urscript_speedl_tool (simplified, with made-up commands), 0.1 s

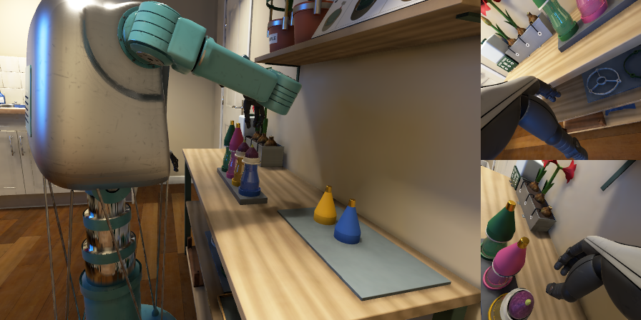R 53 111 1042, 0 100 0, 64 0 77, 28, tips 16 26 125, 22 69 126, 4 68 125. L -321 350 1161, 0 100 0, -77 0 -64, 96, tips 15 12 123, 21 -106 124, 4 -106 125. Base. Camera 368, 1 24 97, 100 -5 0

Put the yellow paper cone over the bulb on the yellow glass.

right: speedl(in_tool([-0.225, -0.042, 0.056, -0.02, 0.01, 0.19]), a=5)
right: rq_move(180)
right: set_thumb([0.000, 0.000, 0.000])
right: set_index([0.000, 0.000, 0.000])
right: set_middle([0.000, 0.000, 0.000])
left: speedl(in_tool([0.000, 0.000, 0.000, 0.00, 0.00, 0.00]), a=5)
left: rq_move(0)
left: set_thumb([0.000, 0.000, 0.000])
left: set_index([0.000, 0.000, 0.000])
left: set_middle([0.000, 0.000, 0.000])
set_base([0.000, 0.000, 0.00])
